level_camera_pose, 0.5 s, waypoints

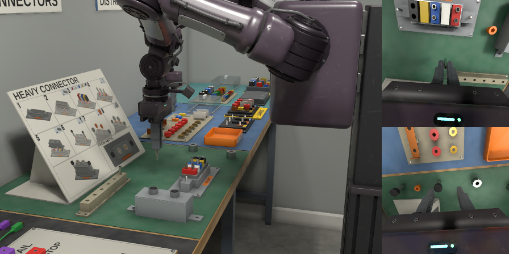R -88 333 1474, 0 100 0, 96 0 -29, 47. L -90 359 1150, 0 100 0, -29 -1 -96, 7. Base. Camera 464, 0 26 97, 100 0 0
R478583619500600500596500471047 L477590537500600500471499404007 B500500500

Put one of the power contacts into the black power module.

L500589547500600500471500404000
